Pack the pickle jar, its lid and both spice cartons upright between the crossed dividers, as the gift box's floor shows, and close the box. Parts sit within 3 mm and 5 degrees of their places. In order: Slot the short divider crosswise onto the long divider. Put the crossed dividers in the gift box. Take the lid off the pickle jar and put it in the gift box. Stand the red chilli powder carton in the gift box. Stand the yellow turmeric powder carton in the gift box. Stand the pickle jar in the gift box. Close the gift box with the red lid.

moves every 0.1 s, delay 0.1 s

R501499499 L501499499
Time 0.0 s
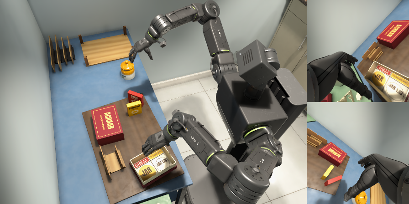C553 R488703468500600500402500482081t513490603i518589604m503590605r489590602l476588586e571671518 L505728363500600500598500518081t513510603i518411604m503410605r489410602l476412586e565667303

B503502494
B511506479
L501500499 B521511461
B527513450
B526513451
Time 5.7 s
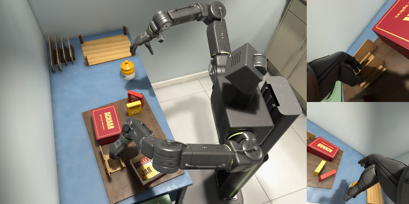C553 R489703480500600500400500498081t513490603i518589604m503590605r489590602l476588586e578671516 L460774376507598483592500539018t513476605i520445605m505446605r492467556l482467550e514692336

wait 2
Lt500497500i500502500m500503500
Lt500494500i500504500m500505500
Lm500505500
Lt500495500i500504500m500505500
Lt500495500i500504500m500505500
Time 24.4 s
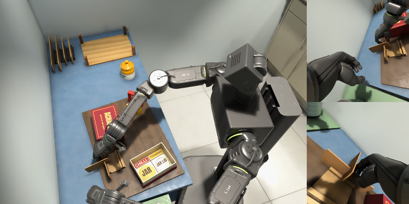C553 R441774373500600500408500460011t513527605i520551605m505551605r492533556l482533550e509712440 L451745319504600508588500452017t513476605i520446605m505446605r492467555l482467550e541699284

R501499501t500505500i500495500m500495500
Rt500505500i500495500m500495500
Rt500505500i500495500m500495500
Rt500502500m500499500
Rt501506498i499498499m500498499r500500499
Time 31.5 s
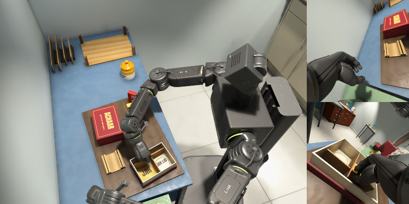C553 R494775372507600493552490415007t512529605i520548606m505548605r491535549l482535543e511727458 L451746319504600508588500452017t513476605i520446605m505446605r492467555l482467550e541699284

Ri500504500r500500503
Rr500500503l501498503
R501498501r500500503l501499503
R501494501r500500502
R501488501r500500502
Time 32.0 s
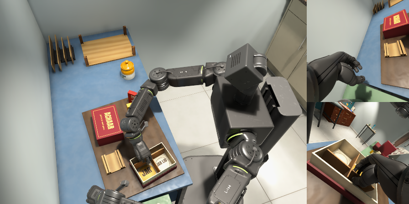C553 R494775372507600493552490415013t512526605i520552606m506552605r492535554l482533548e511727458 L451745319504600508588500452017t513476605i520446605m505446605r492467555l482467550e541699284

R501477501l500500501
R501467501l500500501
R502464501r500499501l500500501
R502468501l500500501
R502479501
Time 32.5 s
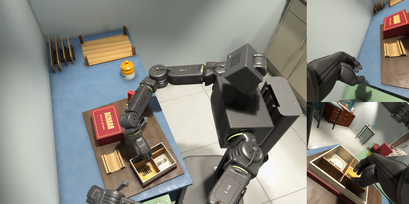C553 R494763372507600493552490415013t512526605i520552606m506552605r492534555l482533550e510722459 L451745319504600508588500452017t513476605i520446605m505446605r492467555l482467550e541699284

hold
R501496501
hold
hold
R499498511500502501500t500496500i500504500m500505500
R497498523500505501500t500490500i500510500m500510500e503495522
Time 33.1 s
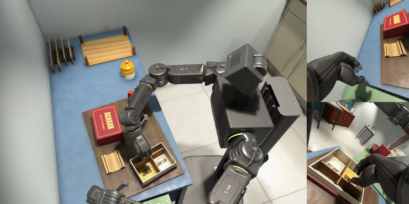C553 R494761372507600493552491415015t512525605i520553606m506553605r492534555l482533550e510721460 L451746319504600508588500452017t513476605i520446605m505446605r492467555l482467550e541699284

R493496543500510502500t500490500i500510500m500510500
R490495560501514502500
R487494573502516503500
R486494579502517503500e528492566
R486494581502518503500e533491564
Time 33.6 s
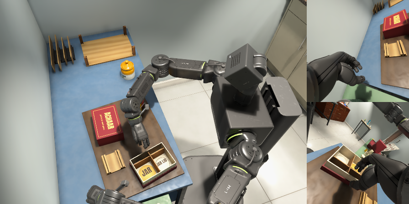C553 R489759392502600493538493408034t512516605i520563606m506563606r492534555l482533550e516718482 L451745319504600508588500452017t513476605i520446605m505446605r492467555l482467550e541699285

R486493581502519503500e536490559
R486493581502519503500e538492553
R485493581502518503500e540495547
R485494581502518503500e541494542
R485494581503518503500
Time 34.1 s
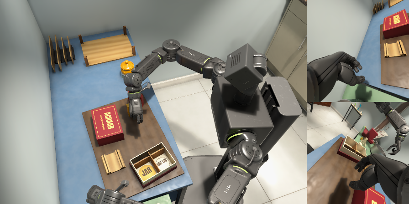C553 R482756429495600495510496401035t512516605i520563606m506563606r492534555l482533550e533715505 L451745319504600508588500452017t513476605i520446605m505446605r492467555l482467550e541698284

R486495581503518503500
R486494580503518503500
R485493580502519504500
R485493580502519504500
R485493580502519504500
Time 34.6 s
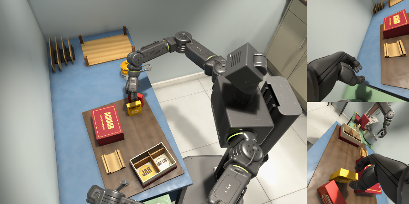C553 R476754459491600500486498401035t512516605i520563606m506563606r492534555l482533550e548713516 L451745319504600508588500452017t513476605i520446605m505446605r492467555l482467550e541698285

R486494580503518503500
R486494579503518503500e515495508
R485494579503518503500e511494505
R485493579503519504500
R485493579503519504500
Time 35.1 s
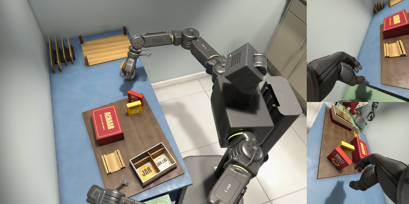C553 R469752493487599505461500408035t512516605i520563606m506563606r492534555l482533550e555712520 L451745319504600508588500452017t513476605i520446605m505446605r492467555l482467550e541699285

R485493578503519504500
R486494574502517504500
R488495560502514503500 L501500500
R492496544502510502500
R495497524502506501500
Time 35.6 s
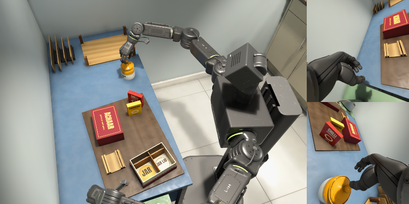C553 R462749525484598511439499421035t512516605i520563606m506563606r492534555l482533550e552711519 L451745320504600508588500452017t513476605i520446605m505446605r492467555l482467550e541699285

hold
hold
hold
hold
hold
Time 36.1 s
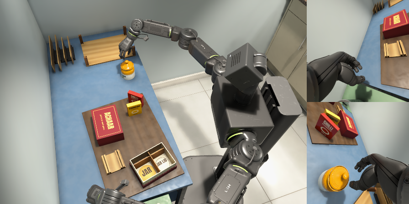C553 R461749527484598513437500423035t512516605i520563606m506563606r492534555l482533550e551711518 L451745320504600508588500452017t513476605i520446605m505446605r492467555l482467550e541699285

hold
R500500498
R500500497
hold
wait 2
R502506500
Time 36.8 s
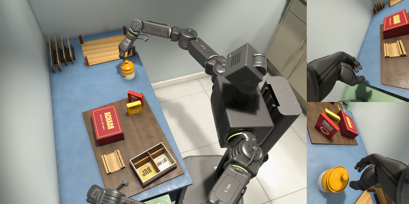C553 R461749527484598513437500423035t512516605i520563606m506563606r492534555l482533550e551711518 L451745320504600508588500452017t513476605i520446605m505446605r492467555l482467550e541699285

R503515500
R503523500500501501500
R502527500
R502524499
R501519499
